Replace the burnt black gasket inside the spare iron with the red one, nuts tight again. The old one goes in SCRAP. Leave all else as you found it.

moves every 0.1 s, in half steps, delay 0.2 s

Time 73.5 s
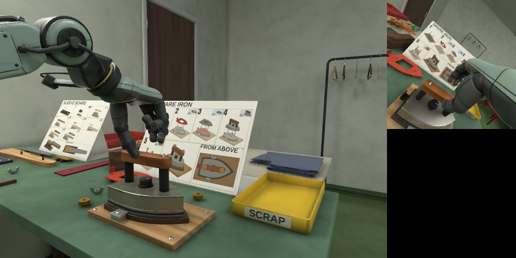C507 R471521387519595525551469580054t519519649i531592650m508593650r487548580e392492284

R497536501
R497530501t500505500i500494500m500495500
R498518499t500504500i500494500m500495500
Rt500504500i500494500
Rt500504500i500494500m500495500
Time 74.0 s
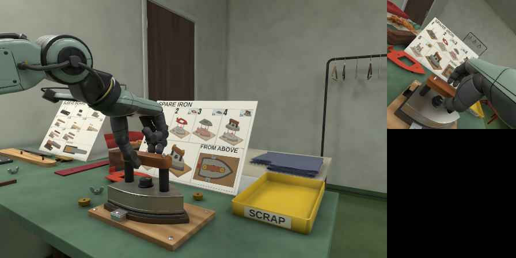C507 R471529387519595525551469580041t520526649i531585650m508587650r487548580e392492283

Rt500504500i500494500m500496500
Rt500504500i500494500m500495500
Rt500504500i500499499m500495500
Rt499500500m500495500
Rt500504499i499494499m500499500
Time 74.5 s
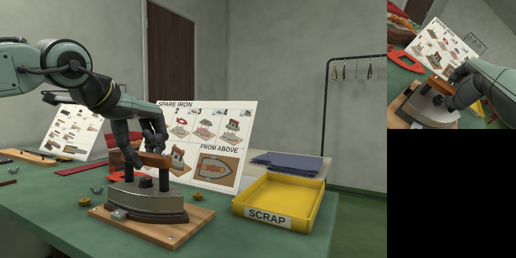C507 R471529387519595525551469580030t520531649i531579651m508580650r487548580e392492283

Rt501514497i499489498m500495498r500500497
Rt502523493i498485496m500491495r500500496
Rt502526492i498484495m499489495
Rt502526492i498484495m499489496r500500496
hold
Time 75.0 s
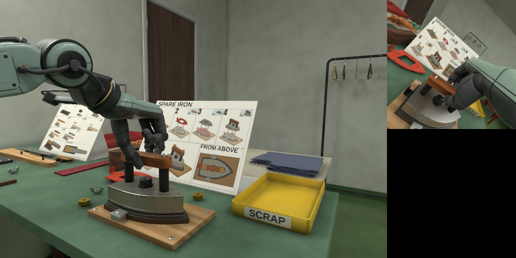C507 R471529387519595525551469580026t520533648i531578650m508579649r487548576e392492283

R500498500r500500497
R500492500r500501497
R500484500
R500468500501500498500r500501497
R500454500
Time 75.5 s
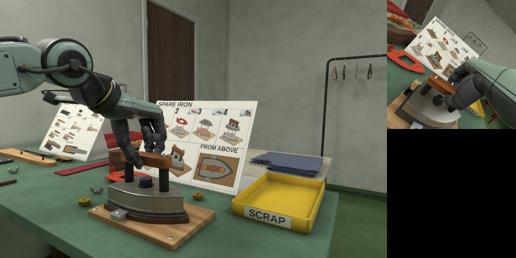C507 R471528387518595524551470580026t519533649i531577650m508578649r487549572e392492283

R501442498r500501497
R501434498
R500430500
R500432500t503526492r500501499
R500434500
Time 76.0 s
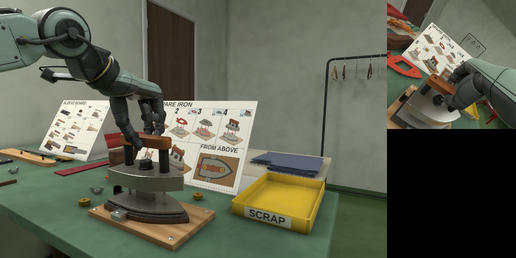C507 R471514387519595524551469580026t519532649i531577650m508578649r487550568e394492285

R502434501
R503430499
R505430494
R513438482
R521448468
